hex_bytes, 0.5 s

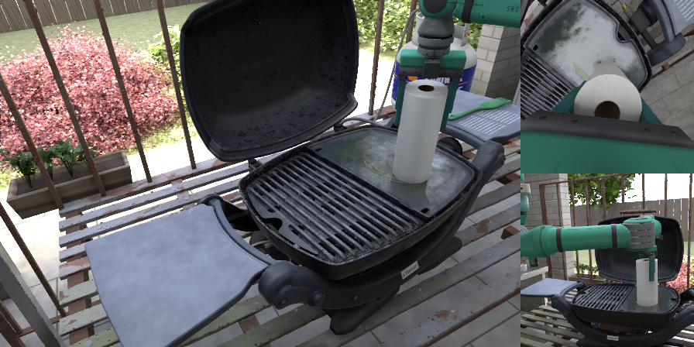R 355 415 805, 0 100 0, 94 0 -34, 90. Camera 791, -4 55 83, 100 8 0

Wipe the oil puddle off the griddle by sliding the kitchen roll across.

5AA78A8018008008005E7
